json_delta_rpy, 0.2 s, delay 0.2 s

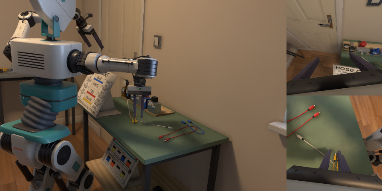R 269 -419 58, -12 -6 -99, -46 89 0, 27. L 574 75 382, 58 -18 -80, -30 -95 0, 128. Base. Camera -953 -974 551, 88 38 -27, 41 -91 5

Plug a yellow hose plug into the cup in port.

{"right": {"position": {"x": 0.1, "y": -0.4, "z": -11.2}, "rotation": {"roll": 0.2, "pitch": 0.2, "yaw": 0.5}}}
